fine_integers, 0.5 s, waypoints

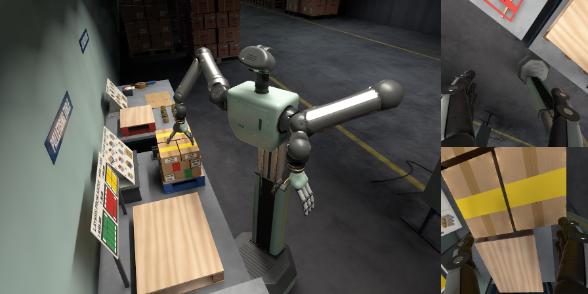R 123 -577 386, 8 -6 -99, -77 63 -10, 126, tips 0 -81 142, 23 80 143, 0 80 143, -23 80 143. L 331 353 610, 0 0 -100, 0 -100 0, 126, tips 0 76 145, 23 -74 147, 0 -74 147, -23 -74 147. Base. Camera 1064 702 1364, -60 -58 -55, -68 73 -3
12290,-57697,38605,-13205,27931,-1396,12610,0,-8102,14171,2303,7990,14343,0,7972,14336,-2303,7987,14332,33134,35322,61004,31412,0,-25,12610,0,7574,14486,2303,-7408,14653,0,-7409,14653,-2303,-7409,14653,0,0,0

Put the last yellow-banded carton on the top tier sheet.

19401,-55465,39959,-11428,29263,107,12610,0,-8152,14205,2303,7970,14353,0,7954,14345,-2303,8032,14325,33166,35284,61015,31419,0,-35,12610,0,7575,14485,2303,-7410,14652,0,-7410,14652,-2303,-7410,14652,-2,-4,-1
